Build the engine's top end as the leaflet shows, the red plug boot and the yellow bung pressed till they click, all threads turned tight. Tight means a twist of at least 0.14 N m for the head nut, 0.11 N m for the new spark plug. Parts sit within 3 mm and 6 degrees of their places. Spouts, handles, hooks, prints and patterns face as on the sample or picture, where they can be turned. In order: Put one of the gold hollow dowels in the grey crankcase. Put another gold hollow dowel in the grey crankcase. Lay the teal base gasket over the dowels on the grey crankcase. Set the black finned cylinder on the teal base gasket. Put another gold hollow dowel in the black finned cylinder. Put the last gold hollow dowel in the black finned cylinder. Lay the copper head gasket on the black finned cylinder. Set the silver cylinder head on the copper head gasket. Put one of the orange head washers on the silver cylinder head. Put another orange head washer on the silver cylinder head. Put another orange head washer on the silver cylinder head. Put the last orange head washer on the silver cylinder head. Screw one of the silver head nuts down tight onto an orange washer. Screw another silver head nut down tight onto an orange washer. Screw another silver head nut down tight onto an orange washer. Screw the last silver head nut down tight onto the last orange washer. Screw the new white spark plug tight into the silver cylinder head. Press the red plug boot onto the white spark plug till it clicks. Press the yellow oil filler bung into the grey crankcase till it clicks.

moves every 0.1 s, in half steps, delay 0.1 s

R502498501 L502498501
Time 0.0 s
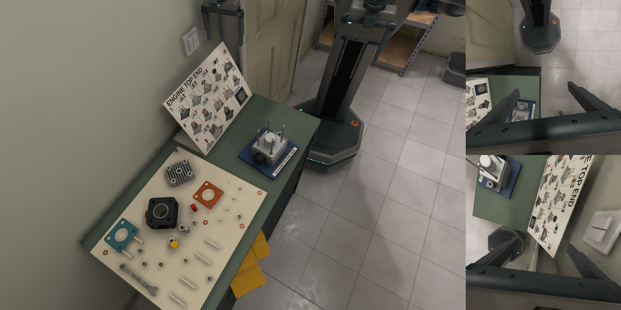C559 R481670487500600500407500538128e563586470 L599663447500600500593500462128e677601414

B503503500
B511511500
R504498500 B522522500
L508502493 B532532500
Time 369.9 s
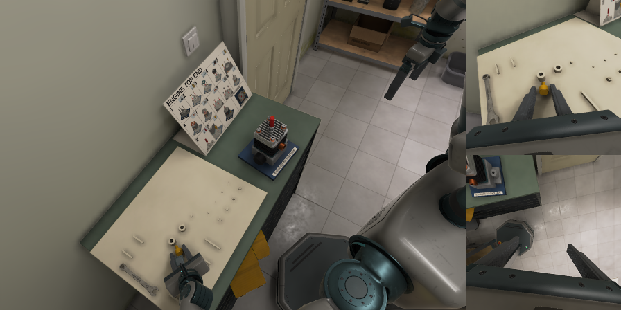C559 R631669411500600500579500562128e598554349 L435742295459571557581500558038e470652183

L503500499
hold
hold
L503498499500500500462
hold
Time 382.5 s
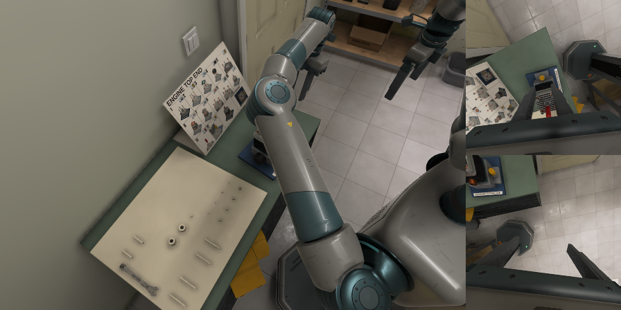C559 R631670411500600500579500562128e598554349 L546683421487598488567500426040e514619353

done
